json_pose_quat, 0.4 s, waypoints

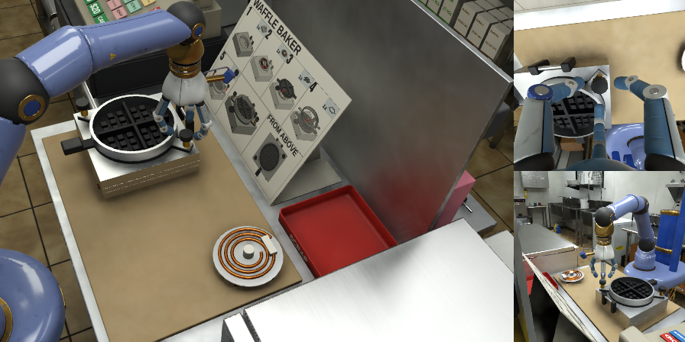R 565 190 145, -1 0 -100, -59 -80 1, 51, tips 0 -34 146, 29 17 146, -29 17 146. Base. Camera 256 -578 938, 37 56 -74, 88 -46 8
{"arm": {"position": [0.565, 0.190, 0.145], "rotation": [0.004, 0.950, -0.313, -0.003], "gripper": 0.051, "thumb": [0.000, -0.034, 0.146], "index": [0.029, 0.017, 0.146], "middle": [-0.029, 0.017, 0.146]}, "base": [0.000, 0.000, 0.000]}

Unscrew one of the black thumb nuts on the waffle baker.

{"arm": {"position": [0.565, 0.190, 0.126], "rotation": [-0.002, 0.950, -0.312, -0.002], "gripper": 0.017, "thumb": [0.000, -0.015, 0.140], "index": [0.006, 0.003, 0.137], "middle": [-0.006, 0.003, 0.137]}, "base": [0.000, -0.001, 0.000]}
